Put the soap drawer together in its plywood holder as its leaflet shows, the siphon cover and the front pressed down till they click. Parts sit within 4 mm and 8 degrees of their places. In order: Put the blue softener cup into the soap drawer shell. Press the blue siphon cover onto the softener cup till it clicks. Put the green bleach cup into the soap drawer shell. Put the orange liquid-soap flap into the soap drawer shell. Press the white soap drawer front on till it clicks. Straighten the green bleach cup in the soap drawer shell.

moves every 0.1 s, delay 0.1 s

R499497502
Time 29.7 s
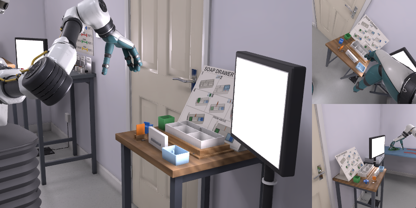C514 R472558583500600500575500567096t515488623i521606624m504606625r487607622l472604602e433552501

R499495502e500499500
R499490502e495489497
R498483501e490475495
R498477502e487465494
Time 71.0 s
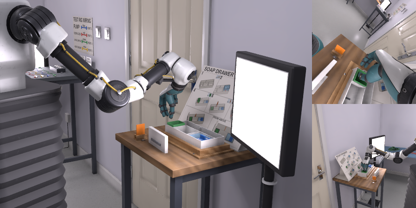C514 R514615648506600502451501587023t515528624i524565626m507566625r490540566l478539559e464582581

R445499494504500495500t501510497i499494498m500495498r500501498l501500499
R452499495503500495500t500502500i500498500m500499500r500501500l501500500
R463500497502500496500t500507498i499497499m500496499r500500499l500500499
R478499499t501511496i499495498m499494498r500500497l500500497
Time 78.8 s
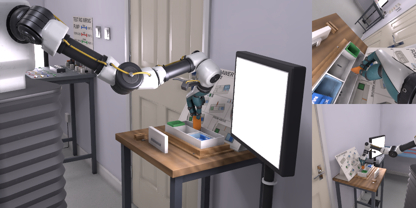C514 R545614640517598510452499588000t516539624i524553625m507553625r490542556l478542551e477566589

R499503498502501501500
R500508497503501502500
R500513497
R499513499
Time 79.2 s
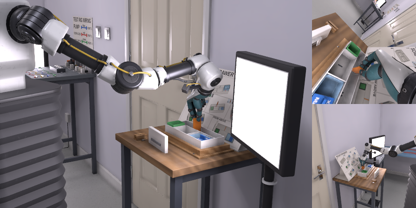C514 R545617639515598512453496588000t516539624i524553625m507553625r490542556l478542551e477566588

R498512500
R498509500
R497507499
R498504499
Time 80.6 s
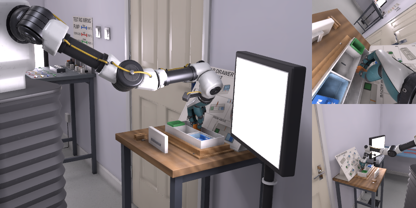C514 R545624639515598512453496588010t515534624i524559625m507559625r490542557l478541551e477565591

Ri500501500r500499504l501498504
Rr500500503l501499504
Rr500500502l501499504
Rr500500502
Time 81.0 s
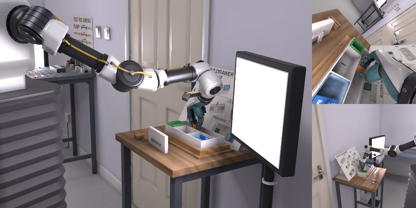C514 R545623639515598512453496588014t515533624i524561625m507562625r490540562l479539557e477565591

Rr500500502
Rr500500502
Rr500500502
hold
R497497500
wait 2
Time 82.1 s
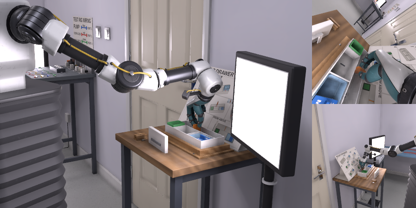C514 R545620639515598512453496588020t515529624i524564625m507565625r490540566l479539559e477565590

R487479493500513502500
R481486490500520503500
R476492489501525503500
R473497488501528504500
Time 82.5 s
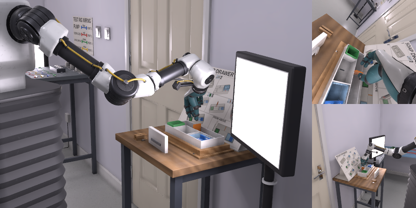C514 R540613636515598509472495596027t515526624i524568625m507568625r490540566l479539559e473572576

R471499488501531505500
R471499488501533505500
R470499487501533505500
R470498487501533505500
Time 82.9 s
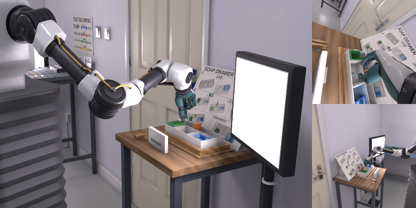C514 R529613631512599504516494599027t515526624i524568625m507568625r490540566l479539559e465576554

R470498487501533505500
R471498487501533504500
R472499487500533505500
R473499488500533505500
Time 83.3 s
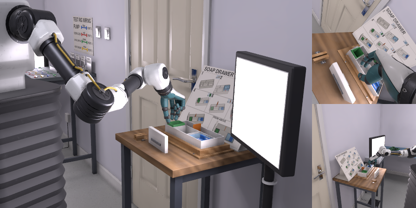C514 R517613625507600501559495581027t515526624i524568625m507568625r490540566l479539559e456575539

R474499488500531504500
R478499489500527504500
R483500492500520503500
R490500496499512502500
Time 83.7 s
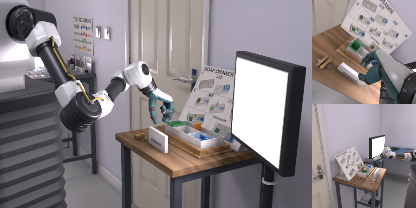C514 R507613620502600501586498551027t515526624i524568625m507568625r490540566l479539559e447583539

R495500499499506502500
hold
R500499501500500500500
hold
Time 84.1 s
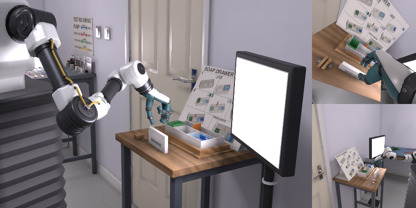C514 R505613619500600500590500544027t515526624i524568625m507568625r490540566l479539559e443586541

hold
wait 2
R500499502
R501500503
hold
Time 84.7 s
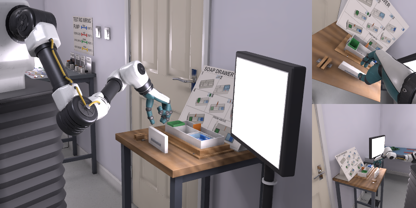C514 R505613619500600500590500545027t515526624i524568625m507568625r490540566l479539559e444586541

R500500502
hold
hold
hold
R499507501
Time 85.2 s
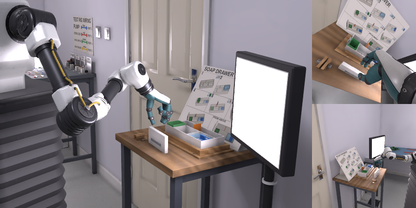C514 R506613619500600500590500545027t515526624i524568625m507568625r490540566l479539559e443587542

R499514501499500500500
R498517501
R499514501
R499513501
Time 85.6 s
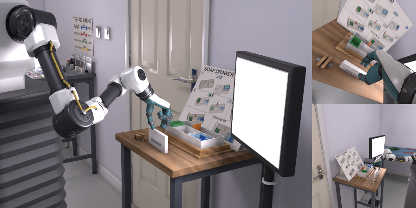C514 R505619619500600499590500545027t515526624i524568625m507568625r490540566l479539559e440590544

R499511501t500504500i500495500m500496500
R499507501
R500503501t500504500i500495500m500495500
Rt500504500i500495500m500495500
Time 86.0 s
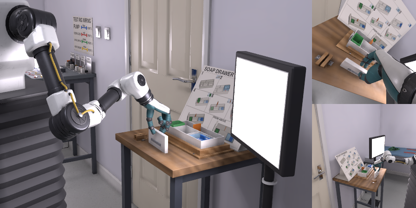C514 R505623619500600499590500545020t515529624i524564625m507564625r490540566l479539559e437592545

Ri500495500m500495500
Rt500503500i500495500m500495500
Rt500503500i499494500m500495500
Rt499500500i499499500m499500500
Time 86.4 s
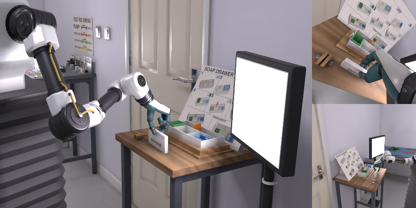C514 R506623619500600499590500545012t515531624i524559626m507559625r490540566l479539559e437592546

Rt501511497i499495498m499496498r500500499l500501499
Rt502522492i498491496m499492495r500500497l500500498
R500494503500501500500t503528488i498487494m499488493l501500497
R501484505500504500500t503526489r500500497l501500497
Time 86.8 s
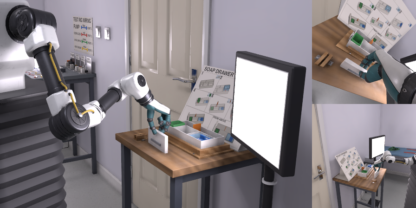C514 R506623619500600499590500544009t515534624i524558625m506558625r490540564l479539558e437592546

R504473513500512500500t503526489i497486494m500487494r500500497
R508466522500521500500r500500497l500500498
R512464530500529500500r500500497l500500498
R513466534500533500500
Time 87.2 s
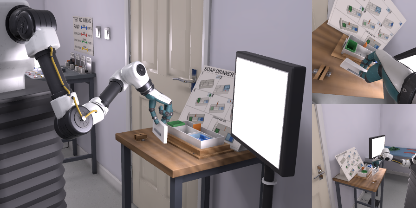C514 R508613625500600500597500525009t515534624i524558625m507558625r490540561l479539555e437597559

R513474535499534500500r500501497l500501498
R513484535499535500500
R513492534499535500500
R512496534499535499500r499501499l500501499
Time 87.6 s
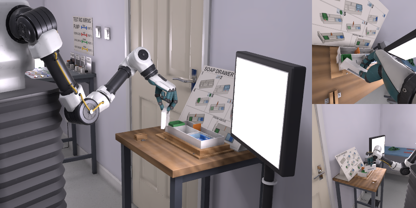C514 R514605639499600500597501477009t515534624i523558625m507558625r490541558l479540552e437597596

R512497534499535499500
R512498534500535499500
R513498533500533499500r500501499l500501499
R511498529500530500500
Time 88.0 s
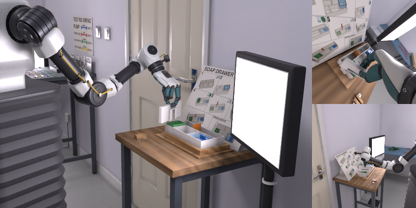C514 R520604653500600500575500434009t515534624i523558625m507558625r490541557l478541552e442586619

R509499524500525500500
R505504515500517499500
R502507507500509499500
R499505502501504500500
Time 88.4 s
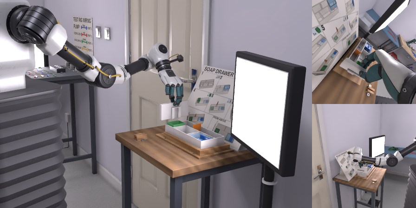C514 R523606661500600499551499414009t515534624i523558625m507558625r490542556l478542551e449571632

R499501500501501500500
R498499500
hold
hold
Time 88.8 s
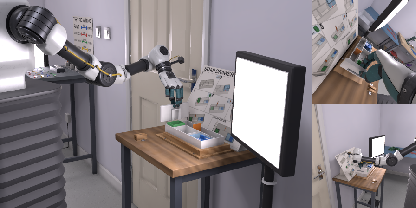C514 R523607662500600500550500413009t515534624i523558625m507558625r490542556l478542551e450570632

hold
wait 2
R498497498
hold
hold
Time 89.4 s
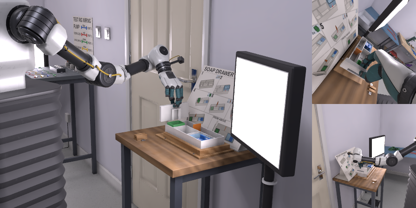C514 R523607661500600500550500413009t515534624i523558625m507558625r490542556l478542551e449570632

hold
R498500501499500500500
R498503502498501500500
R498504502498501500500
R498504500
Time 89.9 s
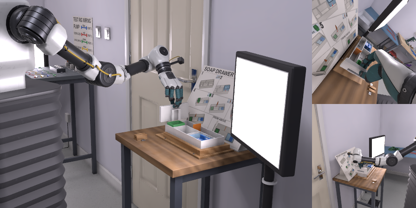C514 R523608662500600498549499413009t515534624i523558625m507558625r490542556l478542551e449569633

R499502498
R500501496
R500500497
R499503499
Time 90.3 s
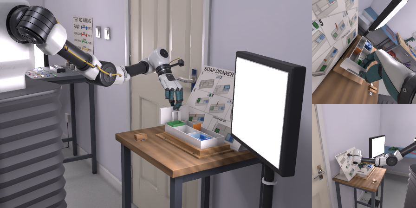C514 R523610661500600498549498413009t515534624i523558625m507558625r490542556l478542551e450569632

R498504500
R498505501
hold
hold
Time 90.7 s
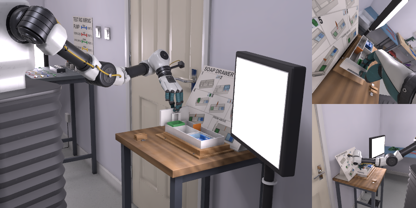C514 R523612661500600498549498413009t515534624i523558625m507558625r490542556l478542551e449570632

hold
R498504500
R498511500
R498516500
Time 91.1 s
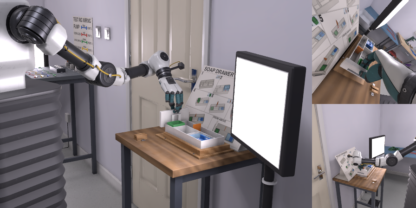C514 R523614661500600498549498413009t515534624i523558625m507558625r490542556l478542551e449570632

R499514500
R499512500
R498509499
R498508499
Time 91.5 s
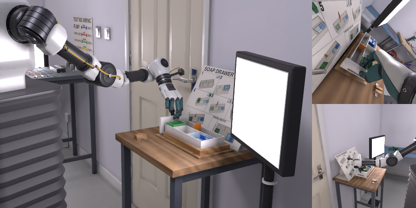C514 R523620661500600498549498413009t515534624i523558625m507558625r490542556l478542551e449570632

R498508500
R498509500
R498510499i498487495m498486493r500501499
hold
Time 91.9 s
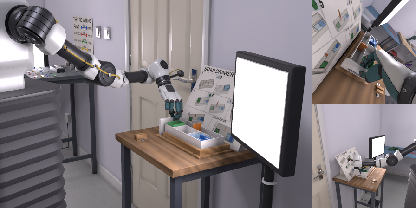C514 R523622661501600498549498413008t515534624i523558625m507558625r490542556l478542551e450569633

hold
Rm500487494
hold
R498504499
R498499499
R498495499
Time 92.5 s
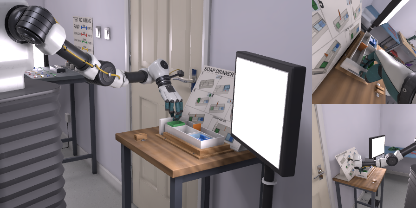C514 R523622661501600498549498413008t515534623i524557625m506557624r490543555l478542551e450569633

R498493500
R498492500
hold
Ri497486494
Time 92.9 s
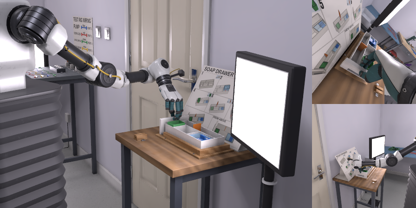C514 R524621661500600498549498413009t515534624i524558625m507558625r490543555l478542551e449570632

hold
hold
R499501500
R499503500t502520493i498489496m499490495
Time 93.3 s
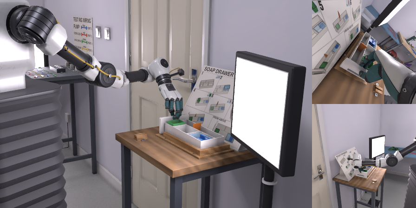C514 R523620661500600498549498413009t515534624i524558625m507558625r490543555l478542551e449570632

R499502499t500507498i499496499m500497499
Rt500499500i500501500m500501500
Rt500497500i500503500m500503500
Rt500496500i500505500m500505500
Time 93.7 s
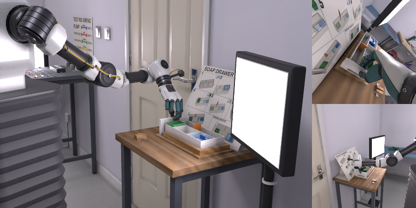C514 R523621661500600498549498413012t515532624i524559625m507559625r490543555l478542551e449570632

Rt500495500i500507500m500507500r500498504l500498504
Rr500499503l500499503
Rt500499500i500505500m500505500r500498507l501498506
Ri499504501m500504501r500499504l501500503
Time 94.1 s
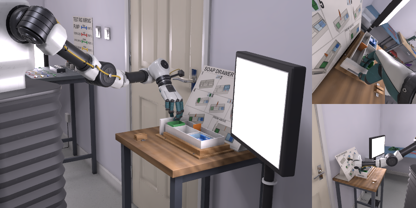C514 R523621661500600498549498413022t515527624i524564625m506564625r490541559l478540554e449570632

Rl500500503
Ri500504501r500500502l500500502
Rr500500502
R498498499r500500502
R498492499r500500502l501500501
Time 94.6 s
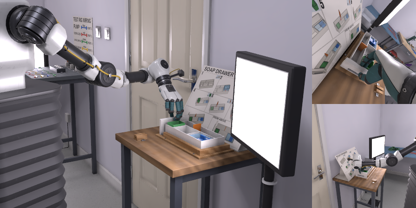C514 R523621661500600498549498413023t515528624i523565625m506566625r490540564l478540558e449570632

R498484499t500493500i500511500m499509501r500500502
R496478498502500496500t500489500i500514500m500511500
R492476496504500493500i500508500m500508500l500499501
R486475494506500489500
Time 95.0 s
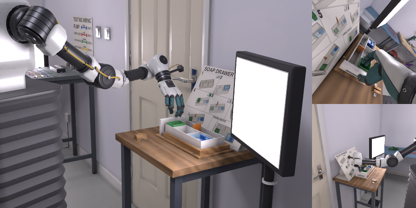C514 R523615661503600499549498413042t515520624i523577625m506576626r490540566l479540559e448571632

R484473492508500486500i500499500
R485478493507500487500i500499500
R489484494505500491500
R494491498502500495500
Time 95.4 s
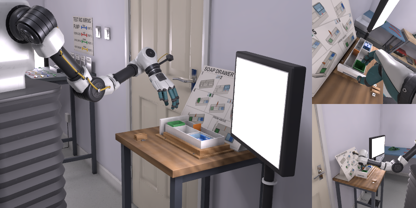C514 R518606658520598509549498413046t515517624i523577626m506577626r490540566l479539560e439583626

hold
R499499500500500500500
hold
hold
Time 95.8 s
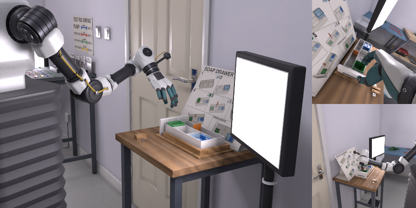C514 R518605658522597511549498413046t515517624i523577626m506577626r490540566l479539560e437584625

hold
hold
R499498500
hold
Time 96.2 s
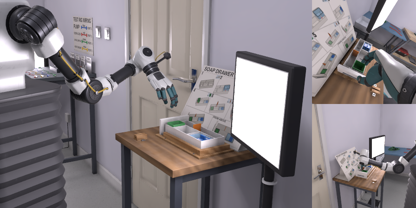C514 R518605658522597510549498413046t515517624i523577626m506577626r490540566l479539560e437584625

hold
hold
hold
hold
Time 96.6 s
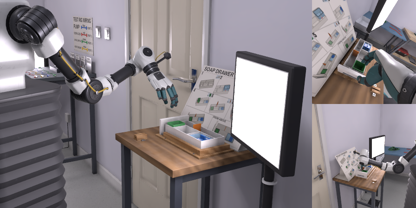C514 R518605658522597510549498413046t515517624i523577626m506577626r490540566l479539560e437584625

done
